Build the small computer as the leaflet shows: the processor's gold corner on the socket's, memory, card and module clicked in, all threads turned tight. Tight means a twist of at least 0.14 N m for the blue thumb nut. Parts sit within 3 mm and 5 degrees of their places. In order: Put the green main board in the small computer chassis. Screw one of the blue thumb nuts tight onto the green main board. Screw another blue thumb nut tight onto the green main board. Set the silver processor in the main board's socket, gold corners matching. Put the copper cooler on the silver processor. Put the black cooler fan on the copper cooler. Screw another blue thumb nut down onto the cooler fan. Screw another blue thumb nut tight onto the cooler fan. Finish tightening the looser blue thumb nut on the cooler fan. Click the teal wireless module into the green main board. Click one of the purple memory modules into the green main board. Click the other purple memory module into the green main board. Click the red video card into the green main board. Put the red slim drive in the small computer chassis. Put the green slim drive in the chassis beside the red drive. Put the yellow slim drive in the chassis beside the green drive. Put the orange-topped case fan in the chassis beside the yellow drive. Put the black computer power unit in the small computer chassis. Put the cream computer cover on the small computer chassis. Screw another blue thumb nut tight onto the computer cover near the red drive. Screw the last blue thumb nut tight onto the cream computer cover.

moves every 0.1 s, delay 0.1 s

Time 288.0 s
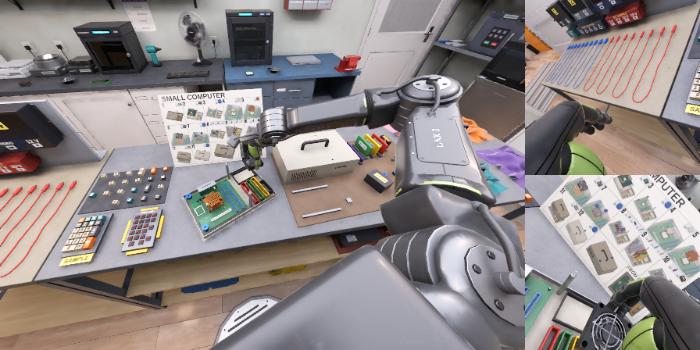C548 R490605362500600499453501588052t515512625i524580625m506580625r490542556l478542551e575537330 L357585244501600500589499455096t515512623i521394624m504394625r487393622l472396602e383578168 E472548

B507524505
B505517503
B503510502
hold
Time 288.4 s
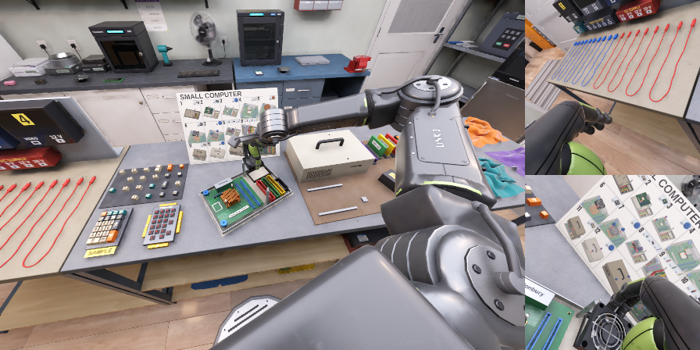C548 R490605362500600499453501588052t515512625i524580625m506580625r490542556l478542551e577537330 L357585244501600500589499455096t515512623i521394624m504394625r487393622l472396602e385578169 E472548

hold
hold
hold
hold
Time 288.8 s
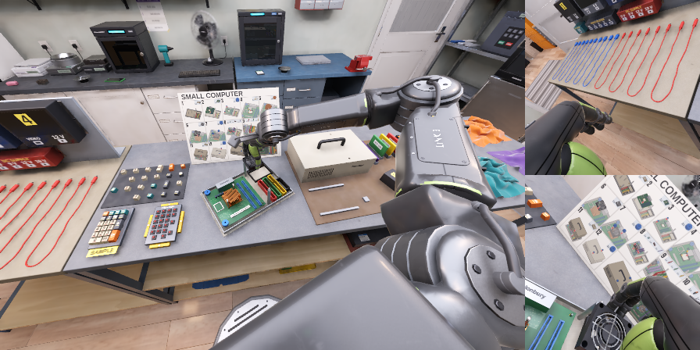C548 R490605362500600499453500588052t515512625i524580625m506580625r490542556l478542551e575537330 L356584244500600500589500455096t515512623i521394624m504394625r487393622l472396602e384578169 E472548

hold
hold
hold
hold
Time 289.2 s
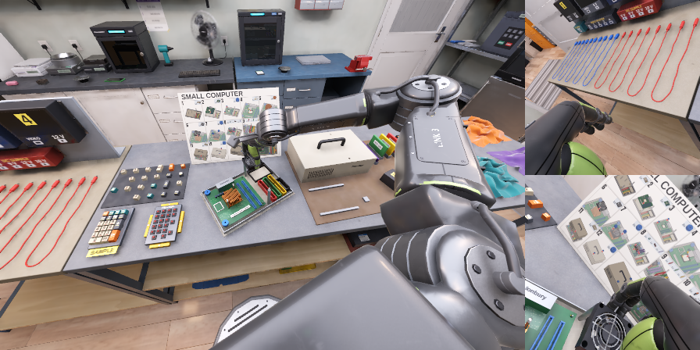C548 R490605362500600499453500588052t515512625i524580625m506580625r490542556l478542551e576537330 L356585244501600500589499455096t515512623i521394624m504394625r487393622l472396602e384578169 E472548

R491501488500498500500
R480504476500496500500
R473506468500496499500
R469507464500495499500
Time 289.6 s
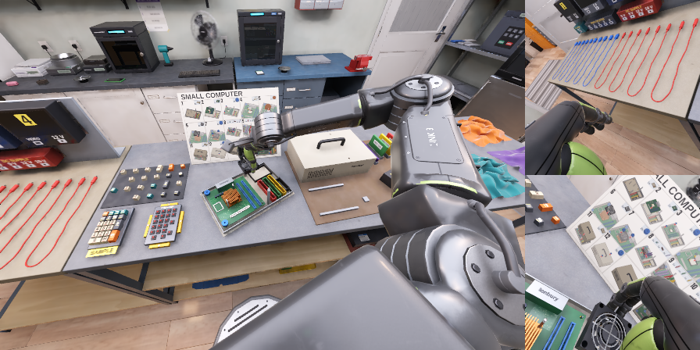C548 R483606355500600499449501586052t515512625i523580625m506580625r490542556l478542551e569538332 L356584244500600500589500455096t515512623i521394624m504394625r487393622l472396602e384578169 E472548

R468508463500494500500
R473510467500495500500
R485514480e478505505
R496517492e490507503
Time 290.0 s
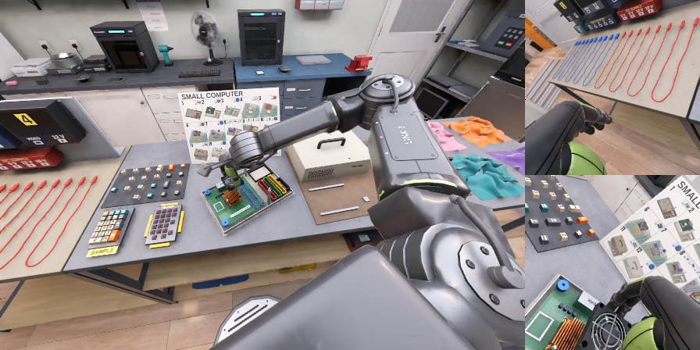C548 R471610340501600500443501582052t515512625i524580625m506580625r490542556l478542551e556540336 L356585244501600500589500455096t515512623i521394624m504394625r487393622l472396602e385578169 E472548

R500511499500499501500t500524496i500488499r500501500e497505501
R501504500
R502499500500500500500
hold
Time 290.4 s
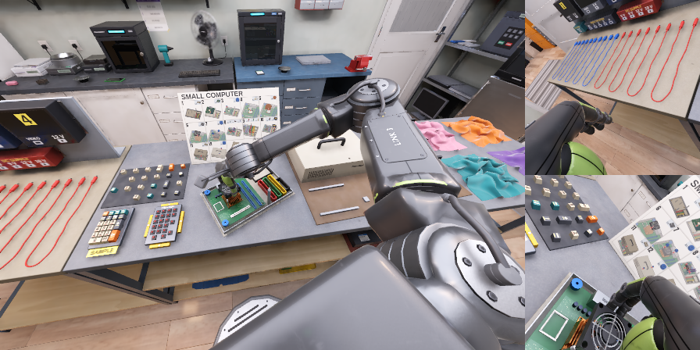C548 R470615340501600500443501582052t514512624i524580626m506580625r490543556l478542551e555541336 L356584244500600500589500455096t515512623i521394624m504394625r487393622l472396602e384578169 E472548

hold
R501503500500501500500
R501506500500502501500
R502506500500502501500t502525495
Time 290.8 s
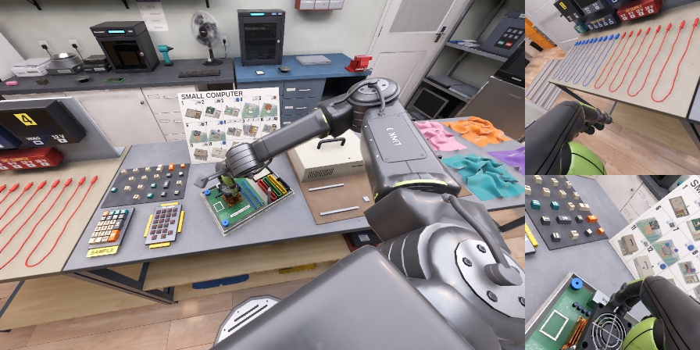C548 R470616340501600499443501582052t514512624i524580626m506580625r490543556l478542551e555542336 L356584244501600500589500455096t515512623i521394624m504394625r487393622l472396602e384578169 E472548

R502505500
R501504500
R501503500
hold
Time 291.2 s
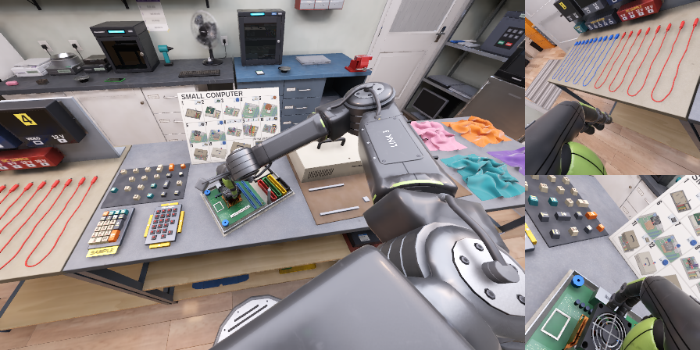C548 R470618340500600499445501583052t514512624i524580626m506580625r490543556l478542551e554543336 L356584244500600500589500455096t515512623i521394624m504394625r487393622l472396602e384578169 E472548

Rt503524496i498488498
hold
hold
R501506499
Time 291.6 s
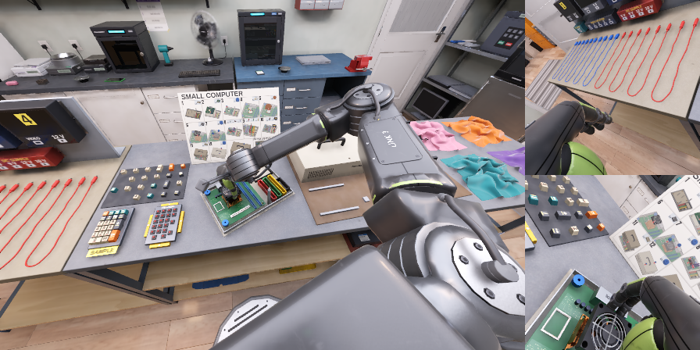C548 R470618340500600499445501583052t515512624i523580625m506580625r490543556l478542551e554543336 L356584244500600500589500455096t515512623i521394624m504394625r487393622l472396602e384578169 E472548

R501513499500501500500
R501512499
R501508499
R502503499500500501500
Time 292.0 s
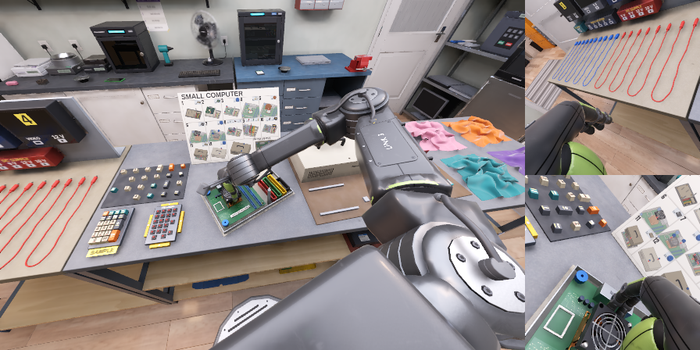C548 R470623340501600499445501584052t515512624i523580625m506580625r490543556l478542551e553546336 L356584244501600500589500455096t515512623i521394624m504394625r487393622l472396602e384578169 E472548

hold
R501499499
hold
Rt501519497i500491499m500491498
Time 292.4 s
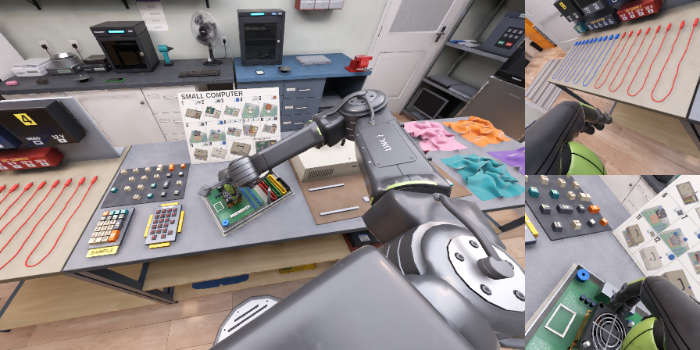C548 R470624340500600499445500584052t515512624i523580625m506580625r490543556l478542551e553547336 L356584244500600500589500455096t515512623i521394624m504394625r487393622l472396602e384578169 E472548

Rt500506500i500497500m500497500
Rt500499500i500501500m500501500
Rt500497500i500503500m500503500
Rt501496500i500505500m500505500
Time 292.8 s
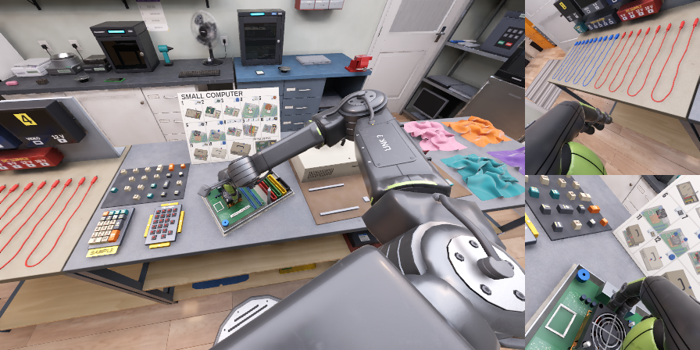C548 R470624340500600499445500584055t514510624i524581625m506581626r490543556l478542551e553547336 L356584244500600500589500455096t515512623i521394624m504394625r487393622l472396602e384578169 E472548

Rt501494500i500508500m500508500r500498503l500499503
Rt500496500i500505500m500505500r500497504
Rt500498500r500498506l501498506
Rl501499503
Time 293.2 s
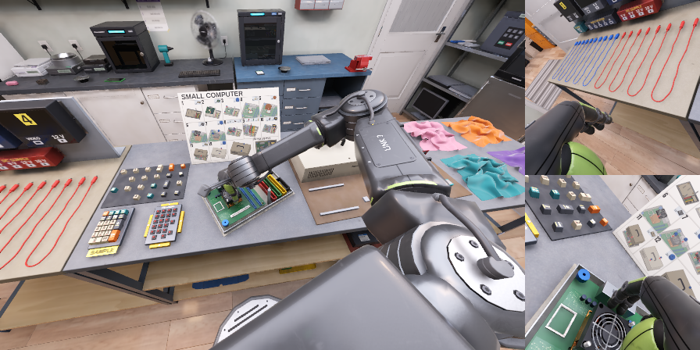C548 R470624340500600499445500584068t515505624i524588626m506588626r490540559l478541553e553547336 L356584244501600500589500455096t515512623i521394624m504394625r487393622l472396602e384578169 E472548

hold
R502497500t500501500r500500502l500500502
R504486501r500500502l500500503
R509475504500501500500r500500502l500500502
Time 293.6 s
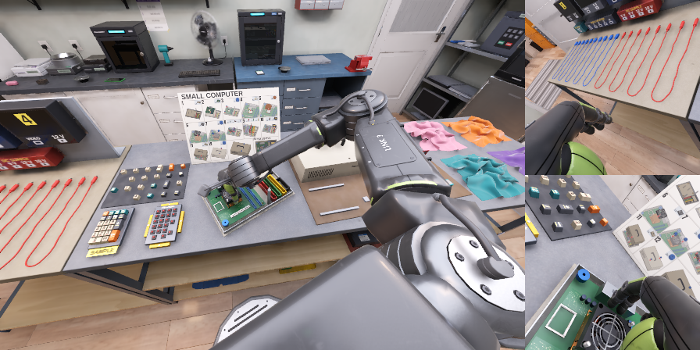C548 R470623340500600499445501584067t515505624i524588626m506588626r490540563l478540557e555545336 L356584244501600500589500455096t515512623i521394624m504394625r487393622l472396602e384578169 E472548

R523474513500503500500r500500502l500500502
R537479521500505500500
R544483525500506500500
R543485525500507500500
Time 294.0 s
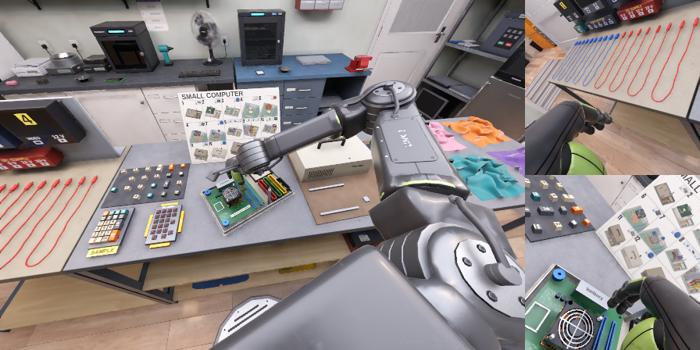C548 R482613347500600499450500587067t515506624i524588626m506588626r490540566l478539559e570541333 L356584244501600500589500455096t515512623i521394624m504394625r487393622l472396602e384578169 E472548

R543486525500507500500e537494484
R543488525500506500500
R544490526500506500500
R542492524500506499500
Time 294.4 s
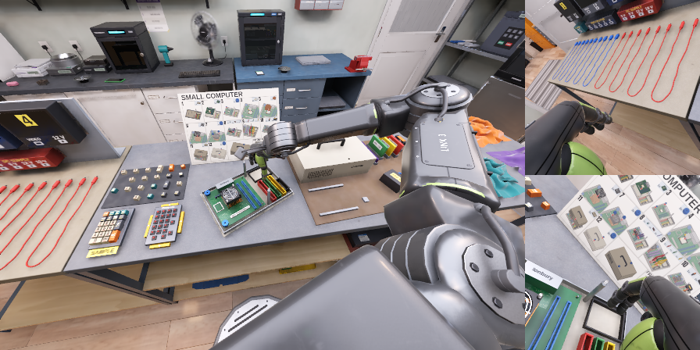C548 R500608358499600499459500591067t515506624i524588626m506588626r490540566l478539560e587541324 L356585244501600500589500455096t515512623i521394624m504394625r487393622l472396602e384579169 E472548

R534493520500505499500
R523495513500504500500
R512497507
hold
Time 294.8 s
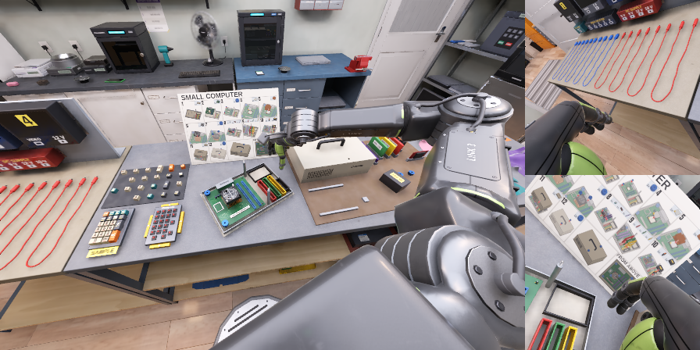C548 R513606366500600499465501594067t515506624i524588626m506588626r490540566l478539560e593542320 L356585244500600500589500455096t515512623i521394624m504394625r487393622l472396602e384579169 E472548

R500499499
hold
hold
hold
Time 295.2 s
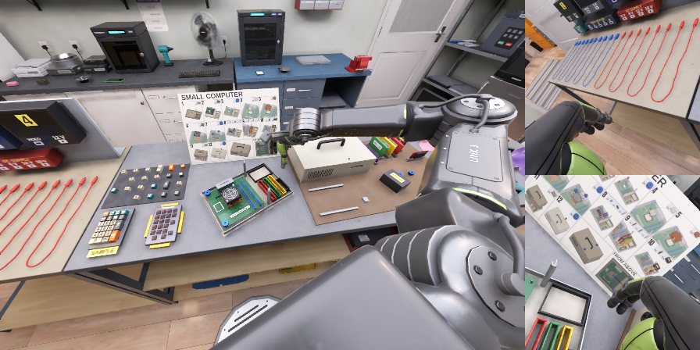C548 R513606366500600499465501594067t515506624i524588626m506588626r490540566l478539560e593542320 L356585244500600500589500455096t515512623i521394624m504394625r487393622l472396602e384579169 E472548

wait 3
B500498496
B498494483
R502500499 B496488467
B495482451
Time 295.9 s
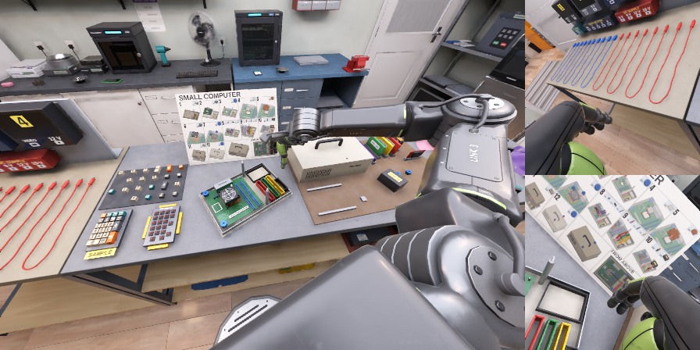C548 R514606366500600499465501594067t515506624i524588625m506588626r490540566l478539560e597542318 L356586244501600500589499455096t515512623i521394624m504394625r487393622l472396602e386579171 E472548

R505500500 B493479441
B492477436
B492477436
B494479442
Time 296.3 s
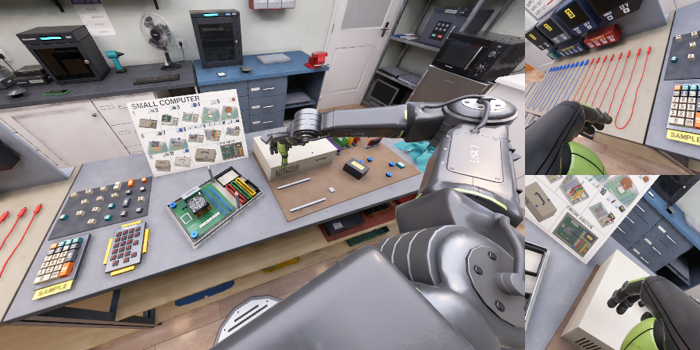C548 R513606366500600499466501594067t515506624i524588626m506588626r490540566l478539560e597542317 L356585244500600500589500455096t515512623i521394624m504394625r487393622l472396602e384579171 E472548

B495483452
B496488468
B498495485
hold
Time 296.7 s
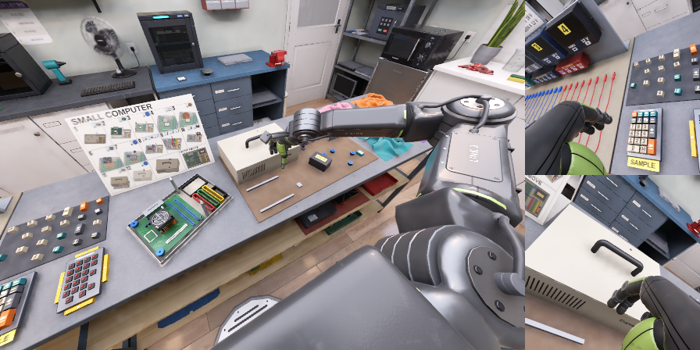C548 R513606366499600499465501594067t515506624i524588626m506588626r490540566l478539560e593542319 L356585244500600500589500455096t515512623i521394624m504394625r487393622l472396602e383578169 E472548

hold
hold
hold
hold
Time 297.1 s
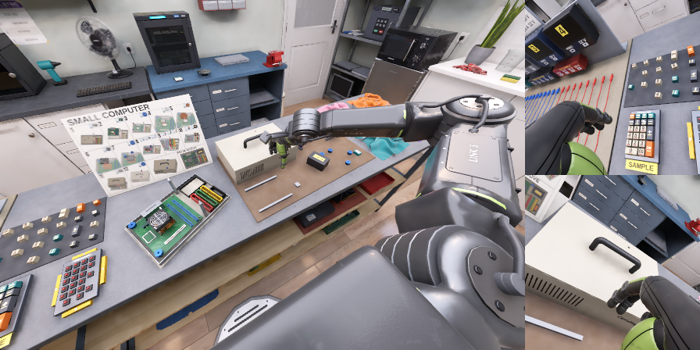C548 R513606366500600499465501594067t515506624i524588626m506588626r490540566l478539560e594542320 L356585244501600500589499455096t515512623i521394624m504394625r487393622l472396602e385579169 E472548

hold
hold
hold
hold
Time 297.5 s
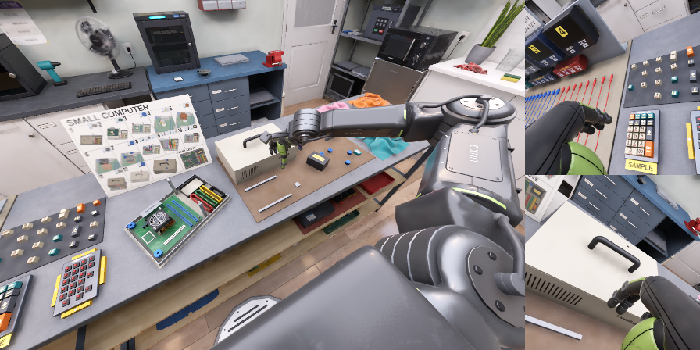C548 R513606366500600499466501594067t515506624i524588626m506588626r490540566l478539560e593542320 L356585244500600500589500455096t515512623i521394624m504394625r487393622l472396602e384579169 E472548

R514502507500502500500t500510500i500491500m500490500
R529506516500504500500t500512500i500489500m500488500
R539508522500505500500t500512500i500489500m500488500
R542508525500506500500t500510500i500489500m500493500
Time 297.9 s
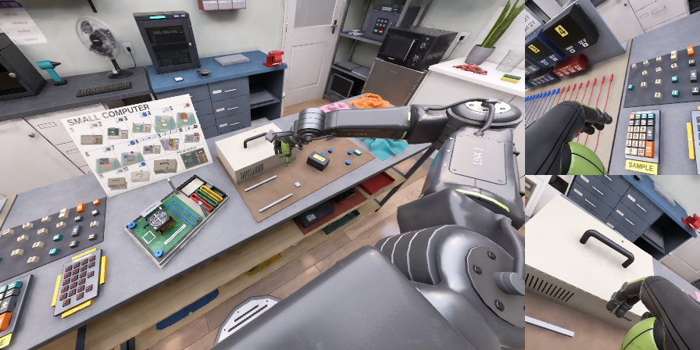C548 R521608371500600499469501595048t515515624i524579626m506578626r490540566l478539560e599544316 L356585244500600500589500455096t515512623i521394624m504394625r487393622l472396602e384579169 E472548

R543509526500507500500t500504500i500495500m500494500
R543509526501507500500t500502500i500495500m500495500
R543509527501506500500t500499500i500499500m500499500
R542508526500506500500t500505499i500496499m500497499l501500499
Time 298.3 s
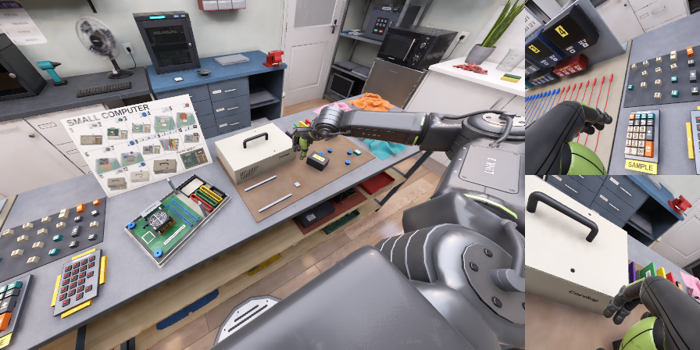C548 R540612383500600499479501598034t515521624i524571626m506571626r490540566l478539560e603547311 L356585244500600500589500455096t515512623i521394624m504394625r487393622l472396602e384579169 E472548

R542508525500506500500t500503500i500499500m500499500l501500500
R543509526501507500500t500504499i500497499m500497499
R544509526501507500500t500499500i500501500m501500500e498499502
R543509526501506499500t500499500m500501500
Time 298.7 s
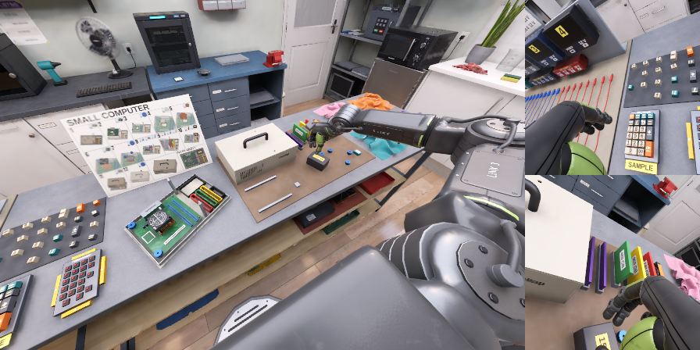C548 R559617394500600499489501599028t515525624i524568625m506569625r490540566l479539559e604548310 L356585244500600500589500455096t515512623i521394624m504394625r487393622l472396602e384578169 E472548

R541510526501506499500
R537512523501506500500
R520515514501504500500
R502517504
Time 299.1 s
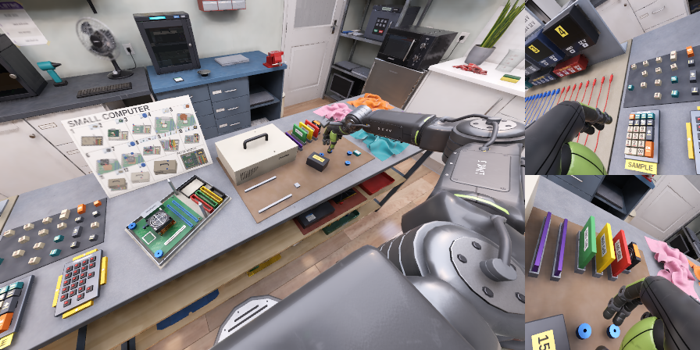C548 R576623405500600499498501600031t515524624i524570625m506570625r490540566l479539559e600550314 L356586244500600500589500455096t515512623i521394624m504394625r487393622l472396602e384579169 E472548

R496511500
R498502499
hold
hold
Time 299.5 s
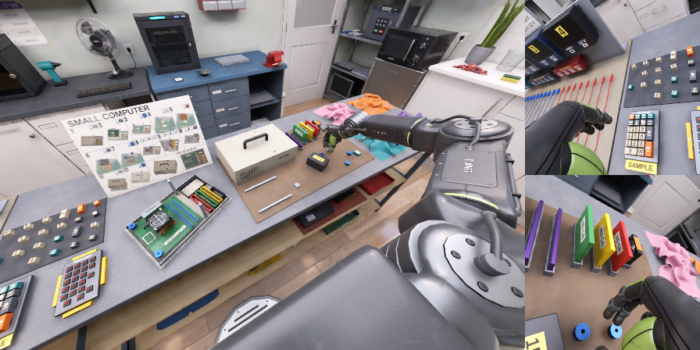C548 R575628406500600500498500600031t515524624i524570625m506570625r490540566l479539559e599550315 L356586244500600500589500455096t515512623i521394624m504394625r487393622l472396602e384579169 E472548

hold
hold
hold
R499498499
hold
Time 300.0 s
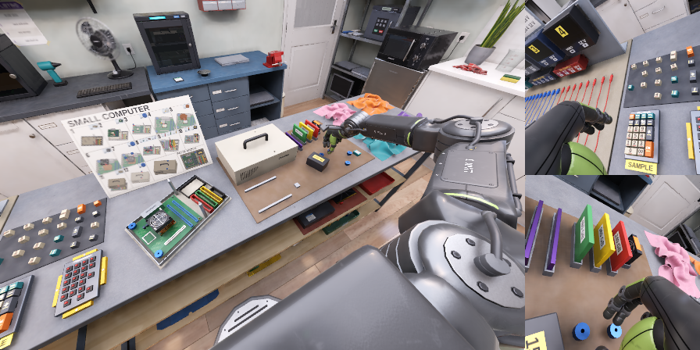C548 R575627406500600500498500600031t515524624i524570625m506570625r490540566l479539559e599550315 L356586244500600500589500455096t515512623i521394624m504394625r487393622l472396602e384579169 E472548

hold
R500499499
hold
R495504499
R486513498e492500509
R484518498
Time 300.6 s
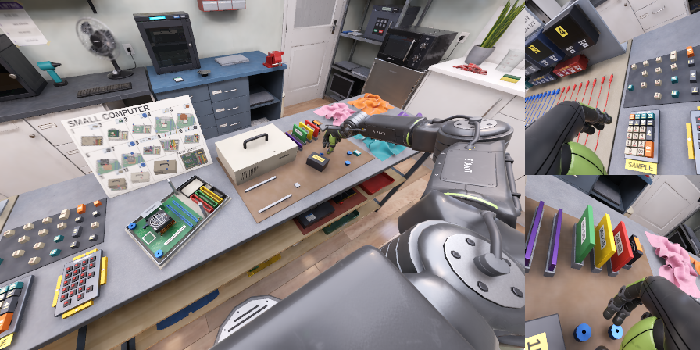C548 R573629406500600500498500600031t515524624i524570625m506570625r490540566l479539559e597550317 L356586244500600500589500455096t515512623i521394624m504394625r487393622l472396602e384579169 E472548

R490516499500500500500
R498511499
hold
hold
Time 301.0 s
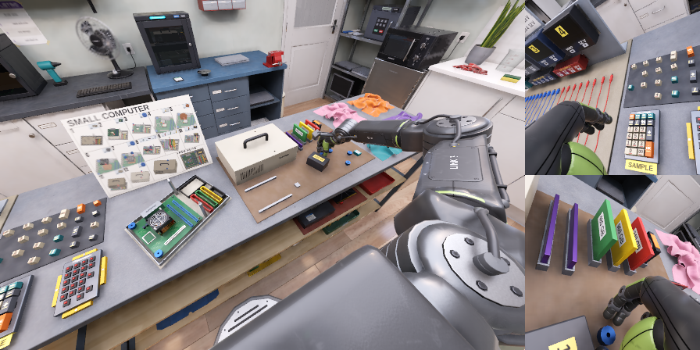C548 R570635406500600499498501600031t515524624i524570625m506570625r490540566l479539559e595551319 L356585244500600500589500455096t515512623i521394624m504394625r487393622l472396602e384579169 E472548

hold
hold
R500499499t500504500i500496500m500495500
hold
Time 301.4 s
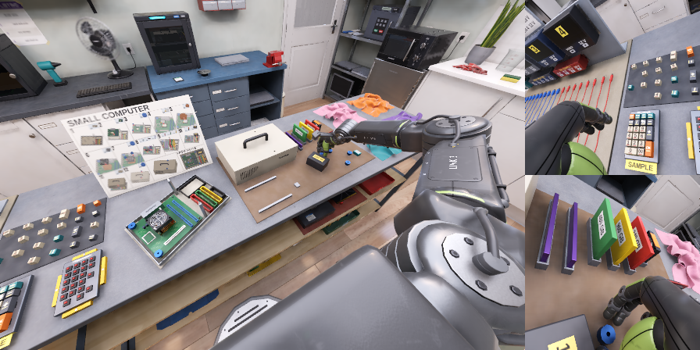C548 R570635406500600499498501600030t515524624i524569625m506569625r490540566l479539559e595551319 L356586244500600500589500455096t515512623i521394624m504394625r487393622l472396602e384579169 E472548

Rt500504500i500496500m500495500
Rt500503500i500496500m500495500
Rt500503500i500496500m500495500
Rt500503500i500496500m500495500
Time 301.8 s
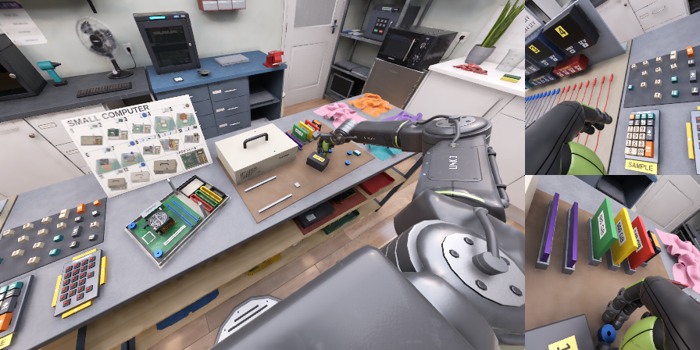C548 R570635406500600499498501600019t515529624i524563625m506562625r490540566l479539559e595551319 L356585244500600500589500455096t515512623i521394624m504394625r487393622l472396602e384579169 E472548

Rt500503500i500496500m500495500
Rt500499500i500496500m500495500
Rt500502500i500499500m500499499
Rt500509498i499498499m500497498r500500499l500500499
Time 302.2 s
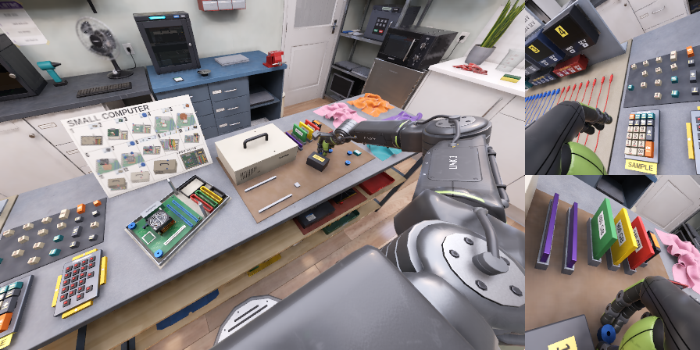C548 R570635406500600499498501600016t515528624i524560625m506558626r490540566l479539559e595551319 L356586244500600500589500455096t515512623i521394624m504394625r487393622l472396602e384579169 E472548

Rt501516496i499496498m500495497r500500497l500500497
Rt501516495i499494498m500493497
Ri499492498m500492497r500500497l501500497
Rr500500497l501501498
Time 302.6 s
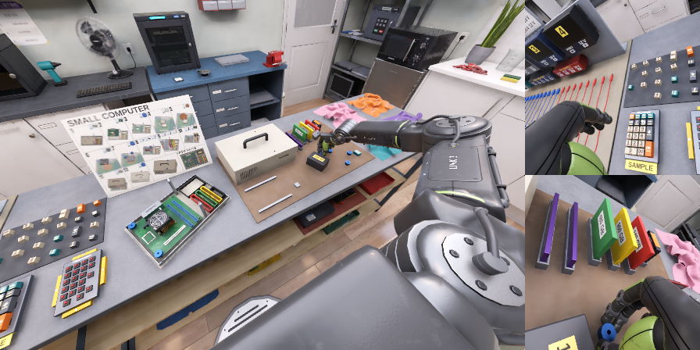C548 R570635406500600499498501600013t516532624i524561625m507559625r490540563l479540556e595551319 L356585244500600500589500455096t515512623i521394624m504394625r487393622l472396602e384579169 E472548

Rt501514496l501501498
Rr500500497l500500498
hold
R500496499r500501497l500500498
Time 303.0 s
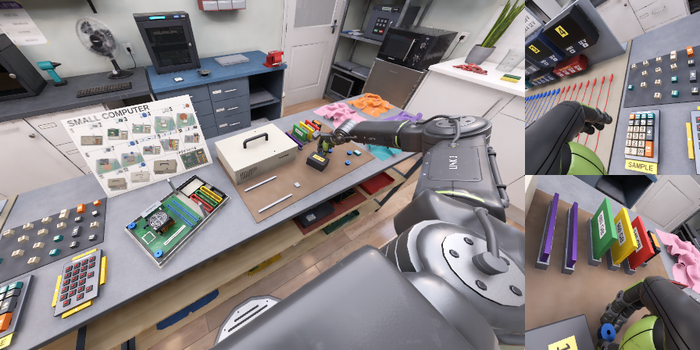C548 R570635406500600499498501600013t516531624i524561625m507559625r490540559l479540554e595551319 L356586244500600500589500455096t515512623i521394624m504394625r487393622l472396602e384579169 E472548

R500493499
R500487499
R500482499r500501498l500501499
R500472499
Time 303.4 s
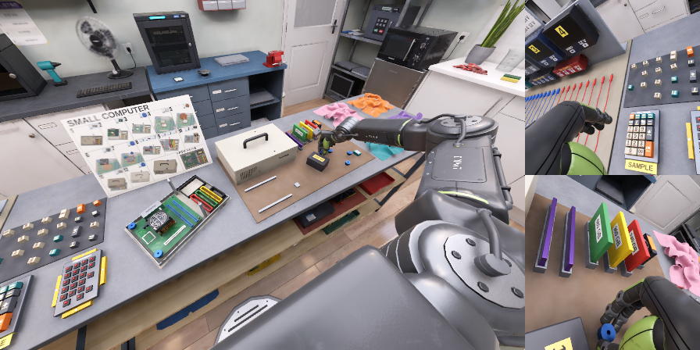C548 R570631406500600500498500600013t516531624i524560625m507559625r490541557l479541552e596550317 L356585244500600500589500455096t515512623i521394624m504394625r487393622l472396602e384579169 E472548

R499460498
R493457492500497500500r499502499l500501499
R481464482499492500500
R471476473499488500500
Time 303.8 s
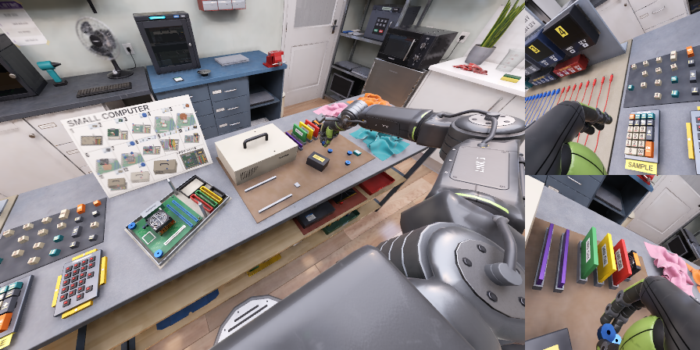C548 R566614402500600499492501600013t516531624i524560625m507559625r490543556l478542551e602547312 L356585244500600500589500455096t515512623i521394624m504394625r487393622l472396602e384579169 E472548

R465489467500486500500
R461497464500485500500
R460499464500484501500
R461499463499484501500
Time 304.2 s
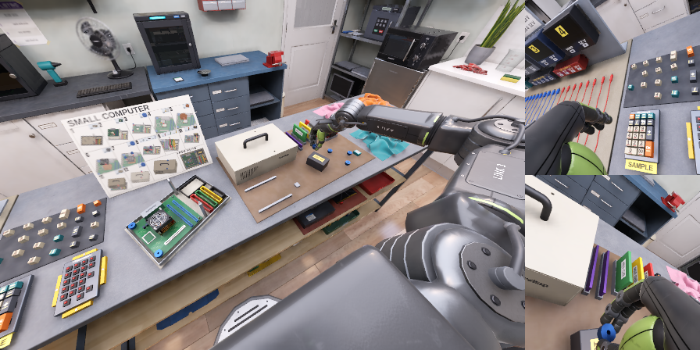C548 R549612387500600500470500595013t516531624i524560625m507559625r489543556l478542551e606548308 L356586244500600500589500455096t515512623i521394624m504394625r487393622l472396602e384579169 E472548

R462499464499484500500
R461500464500484500500
R461500464500484500500
R461499464499484501500e495495506 Le499500500
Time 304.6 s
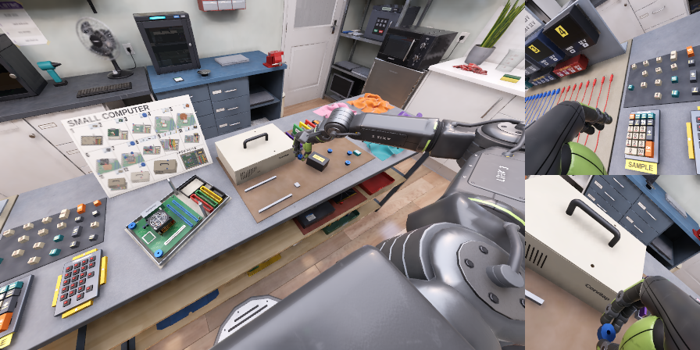C548 R532612371501600500448501585013t516531624i524560625m507559625r489543556l478542551e605548308 L356586244500600500589500455096t515512623i521394624m504394625r487393622l472396602e384579169 E472548

R462499465499484501500
R467499469500486500500
R475500475500490500500
R485499485499494501500
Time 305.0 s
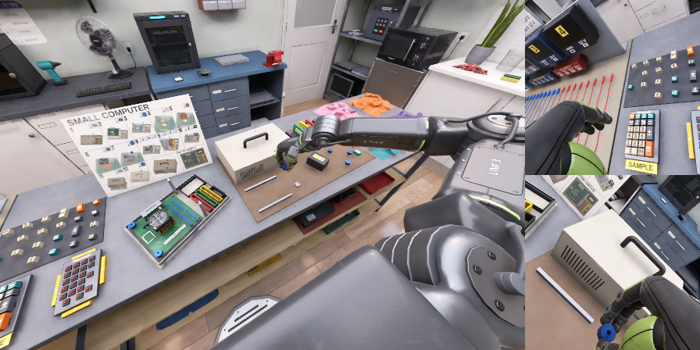C548 R517611358501600500431501573013t516531624i524560625m507559625r489543556l478542551e602546312 L356585244500600500589500455096t515512623i521394624m504394625r487393622l472396602e384578169 E472548

R495499494
R500499499500499500500
hold
hold
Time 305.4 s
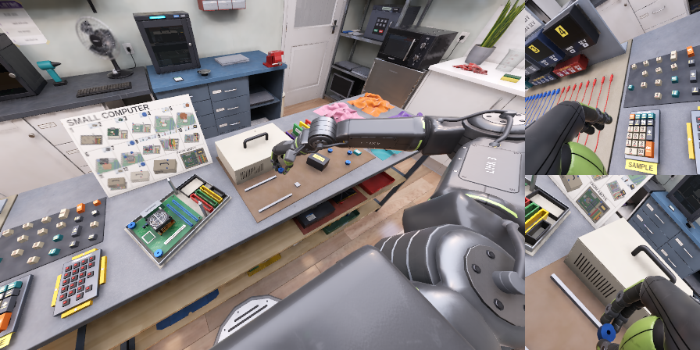C548 R516611357500600499429501571013t516531624i524560625m507559625r489543556l478542551e602545313 L356585244500600500589500455096t515512623i521394624m504394625r487393622l472396602e384578169 E472548

hold
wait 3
B501503504
B502513515
B504526529
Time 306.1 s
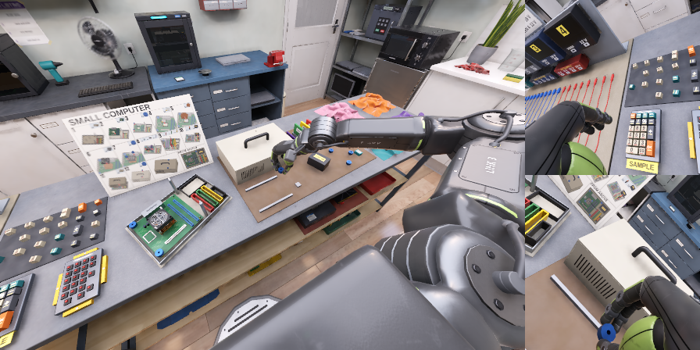C548 R515611357500600499429501571013t516531624i524560625m507559625r489543556l478542551e600545312 L356584244500600500589500455096t515512623i521394624m504394625r487393622l472396602e382578168 E472548

B506538543
B507547553
B507552559
R500499499 B507553560
